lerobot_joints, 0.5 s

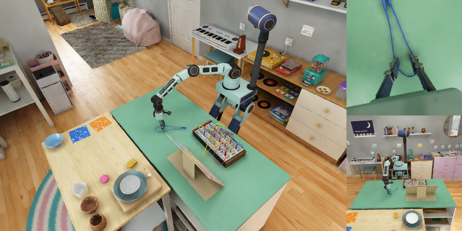R joints 22 73 30 48 -28 69 -140, 674 -108 23, -7 6 -100, 63 78 0, 35. Torso joints 346. Base. Camera 1296 1012 1342, -40 -61 -68, -81 59 -6
{"j1.pos": 22.2, "j2.pos": 72.5, "j3.pos": 30.1, "j4.pos": 48.3, "j5.pos": -28.2, "j6.pos": 69.3, "j7.pos": -140.2, "grip.pos": 25, "t1.pos": 345.5, "forward.pos": 0.0, "left.pos": 0.0, "turn_left.pos": 0.0}

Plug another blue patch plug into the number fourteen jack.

{"j1.pos": 23.4, "j2.pos": 69.3, "j3.pos": 30.0, "j4.pos": 55.6, "j5.pos": -28.2, "j6.pos": 65.8, "j7.pos": -138.1, "grip.pos": 32, "t1.pos": 345.4, "forward.pos": 0.0, "left.pos": 0.1, "turn_left.pos": 0.0}
